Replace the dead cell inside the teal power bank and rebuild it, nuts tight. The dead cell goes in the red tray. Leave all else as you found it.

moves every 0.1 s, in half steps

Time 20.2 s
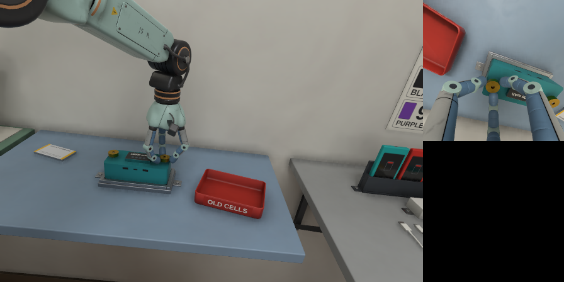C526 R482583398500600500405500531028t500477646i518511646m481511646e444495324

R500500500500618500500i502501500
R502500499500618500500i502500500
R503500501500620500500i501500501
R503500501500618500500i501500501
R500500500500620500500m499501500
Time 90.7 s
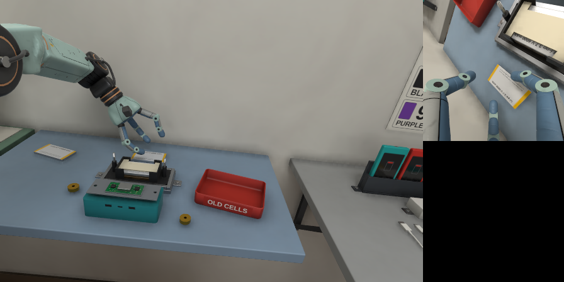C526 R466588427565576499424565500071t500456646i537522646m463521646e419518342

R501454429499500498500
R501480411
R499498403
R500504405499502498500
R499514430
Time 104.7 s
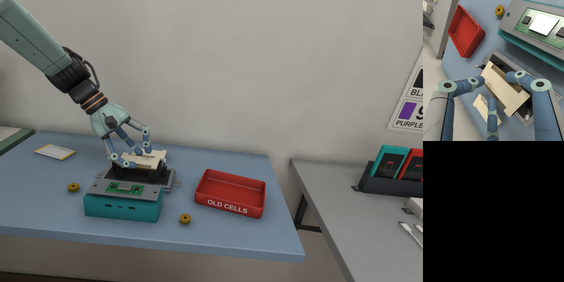C526 R466583398564576500424564501047t500474644i531514646m470514646e419489325

hold
hold
hold
hold
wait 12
R500498500499500498500
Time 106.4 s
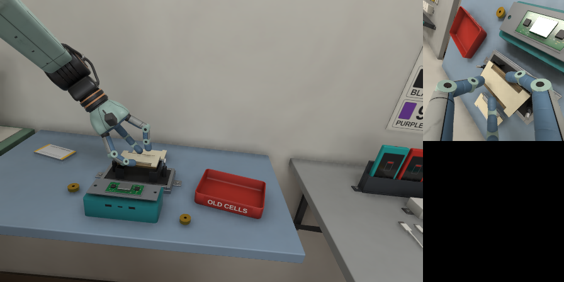C526 R466582398564576499424564501047t500474644i531514646m470514646e419489325

R500494500498500496500
R498490501
R498486501
R500482500
R504478500
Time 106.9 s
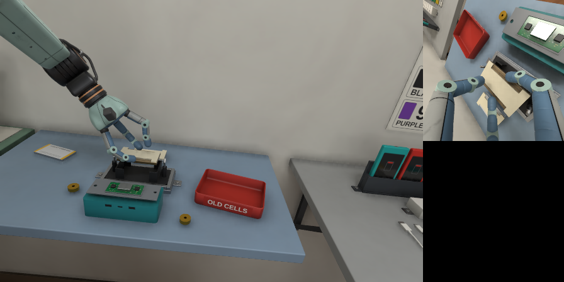C526 R466579398566575499425566501047t500474644i531514646m470514646e418488324

R521474498500502500500
R545474494500504500500
R574484490500508500500
R597494487500510500500
R605500485500512500500
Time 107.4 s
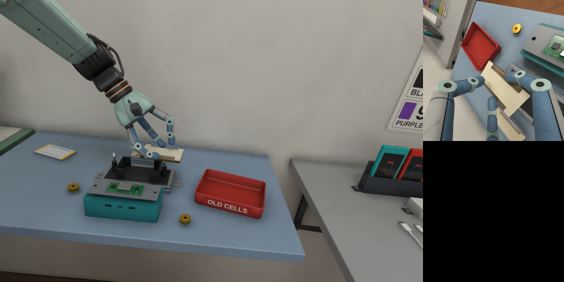C526 R484574396565576494425565505047t500474644i531514646m470514646e425488323

R607500484500512500500
R607500484500510500500
R607498484499510498500
R607500484501512497500
R603502486502512499500
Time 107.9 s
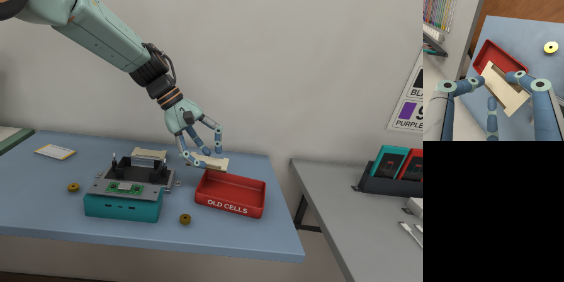C526 R513575391564576487426565514047t500474644i531514646m470514646e438494325

R593516487500510500500
R578530488500508500500
R546542494
R519546497
R504538500501500497500
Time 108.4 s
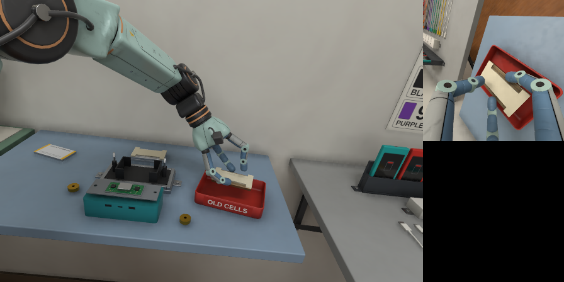C526 R527584389563576484426565517047t500474644i531514646m470514646e448503328

R500524500
R498512501
R500504500
hold
hold
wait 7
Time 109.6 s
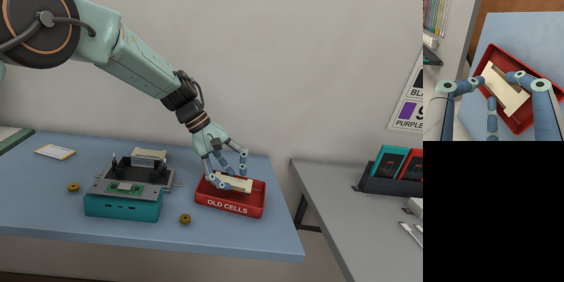C526 R527587389564575484427566517047t500474644i531514646m470514646e448505329

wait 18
R502506499
R505516497498500501500
R504524495
R502528499
R500528500
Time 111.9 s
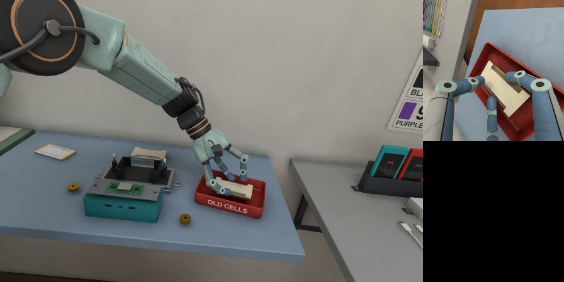C526 R528590388563576484426565517047t500474644i531514646m470514646e449507330

R500522500
R500514500
R500510500
R500506500
R499504498
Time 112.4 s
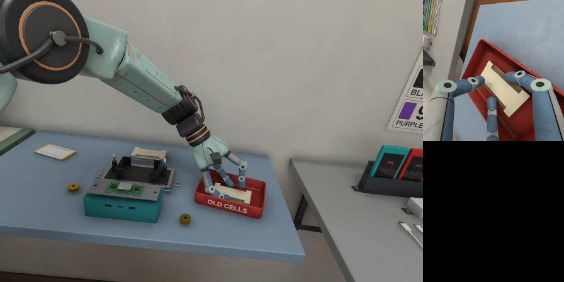C526 R528595388563576484426565517047t500474644i531514646m470514646e450509331

R499500498t500497501i492499498m508499498
R500498500t500493502i497502500m503502500
R500496500t500490503i500504501m499504501
R500496500m499504501
R500496500i500503500m499504500
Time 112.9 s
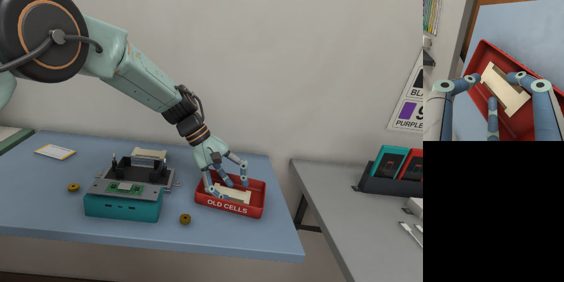C526 R528595388563576484426565517054t500465646i531517647m469517647e450509331

hold
Ri501500500m499501500
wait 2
R500498500
R500492500
R500486500
